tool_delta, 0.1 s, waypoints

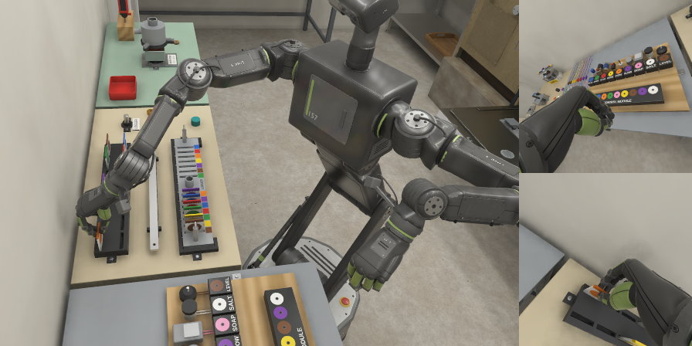R -334 873 701, 0 100 0, -98 0 -20, 0, tips 15 40 124, 24 55 125, 7 55 125, -10 40 65, -21 40 58. L 274 741 501, -1 100 0, 75 1 66, 0, tips 15 -42 124, 24 -50 125, 6 -50 125, -10 -42 60, -22 -40 55. Base. Camera 947, 6 67 74, 100 -9 0

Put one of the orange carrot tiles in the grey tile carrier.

R501500478500500500499t501512496i499495498m499494498r500500498l500500498 L499500500t500498499i499501500m500501499r500500499l501501499 B500500500
